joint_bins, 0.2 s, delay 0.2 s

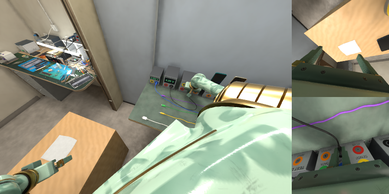R joints -21 53 17 81 58 -67 68, 289 -678 51, 21 -35 -91, 86 51 0, 11. L joints -1 24 -11 131 59 -116 53, 373 239 144, 40 -9 -91, 19 98 -1, 110. Torso joints 428. Base. Head -40 51. Camera 97 -49 660, 48 -40 -78, -64 -77 0

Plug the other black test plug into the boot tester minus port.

129 128 127 127 128 128 128 57 128 128 128 128 128 128 128 255 128 128 128 128 128 128
